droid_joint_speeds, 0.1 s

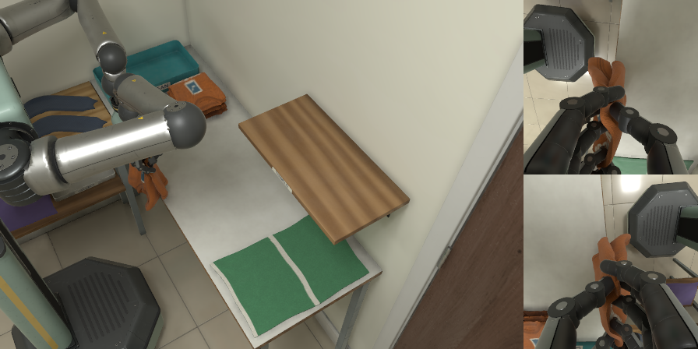R joints 100 21 -109 125 -69 -4 12, 383 -50 956, 3 5 -100, -100 0 -3, 1, tips 0 -4 143, 23 -3 144, 0 14 148, -23 2 146. L joints 88 24 -97 123 -81 -8 10, 384 53 953, 3 -6 -100, 100 2 2, 4, tips 0 7 143, 23 6 143, 0 -14 147, -23 -1 146. Torso joints 797. Base. Camera 152 -1052 2130, 33 53 -78, 85 -52 1

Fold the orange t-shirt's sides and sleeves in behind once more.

[-0.04, -0.10, -0.20, 0.15, 0.08, -0.53, 0.19, 1.00, 0.000, 0.000, 0.000, 0.000, 0.000, 0.000, 0.000, 0.000, 0.000, 0.000, 0.000, 0.000, -0.08, -0.09, -0.17, 0.13, 0.00, -0.51, 0.20, 1.00, 0.000, 0.000, 0.000, 0.000, 0.000, 0.000, 0.000, 0.000, 0.000, 0.000, 0.000, 0.000, -0.003, 0.000, 0.000, 0.00]
